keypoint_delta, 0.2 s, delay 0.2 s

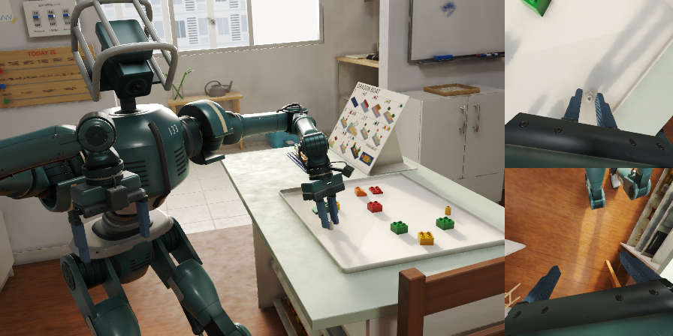R -275 376 776, 0 100 0, 72 0 70, 110. L 171 533 1145, 15 97 -19, -80 0 -60, 25. Base. Camera 558, -2 31 95, 100 7 0

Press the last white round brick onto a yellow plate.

R500500500 L500500500520500515480500485 B500500500
